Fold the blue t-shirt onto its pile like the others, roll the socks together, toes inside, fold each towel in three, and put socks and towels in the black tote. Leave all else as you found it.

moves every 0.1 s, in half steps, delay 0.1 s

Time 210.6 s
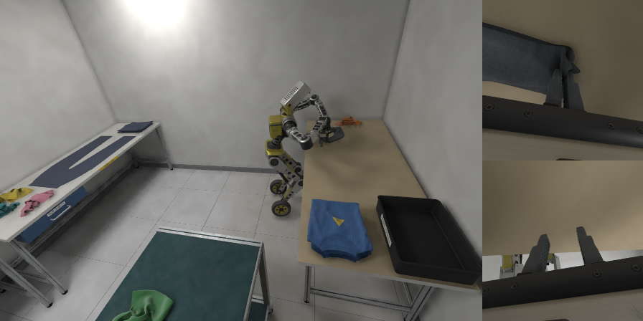C532 R636747664500600500490500400042e591706609 L670776727507600504410507457005e656692790

hold
hold
hold
hold
L498496501498500507500
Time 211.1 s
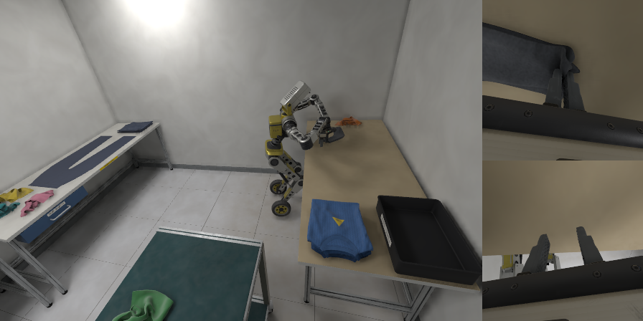C532 R636747664500600500490500400042e591706609 L670776727507600503410507457005e656692790

L498490501495500512500
L500486500493500512500
L498484499493500512500
L498484499493500512500
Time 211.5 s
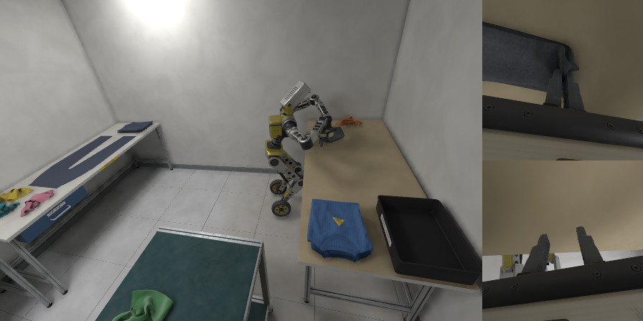C532 R636747664500600500490500400042e591706609 L669774727499600499410499457005e656693793

L499484498494500514500
L500484500491500519500
L500482500489500526500
L501482502488500529500
